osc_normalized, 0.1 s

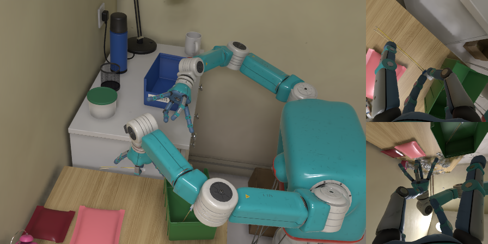R 533 -12 268, 20 89 -42, -61 45 66, 24, tips 0 -19 123, 95 0 110, 0 19 123, -95 0 110. L 602 116 152, 5 -27 -96, -10 -96 27, 6, tips 0 9 123, 78 0 121, 0 -10 123, -80 0 121. Camera 439 1081 1068, 4 -80 -59, -99 -11 9

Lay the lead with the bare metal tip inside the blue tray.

[0.011, 0.070, 0.031, -0.014, 0.059, -0.106, 0.62, 0.000, 0.000, 0.000, 0.000, 0.000, 0.000, 0.000, 0.000, 0.000, 0.000, 0.000, 0.000, -0.032, -0.015, 0.113, -0.134, -0.001, 0.073, 1.00, 0.000, 0.000, 0.000, 0.000, 0.000, 0.000, 0.000, 0.000, 0.000, 0.000, 0.000, 0.000]
